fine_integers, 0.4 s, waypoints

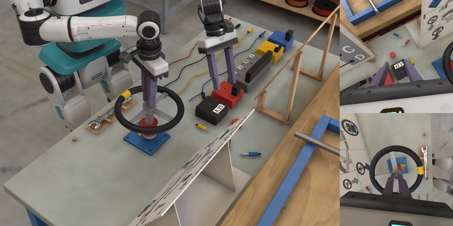R 553 -168 183, 0 0 -100, -98 20 0, 16. L 648 88 160, 41 -9 -91, -21 -98 0, 56. Base. Camera 1226 -820 997, -49 54 -68, 72 69 3
55259,-16811,18289,-19844,24343,62,1592,64788,8825,16034,30086,-3143,6604,5593,0,0,0

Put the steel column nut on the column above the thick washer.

55325,-16737,18184,-16406,26796,48,3092,64837,8828,15975,30086,-3144,6590,5594,5,2,1
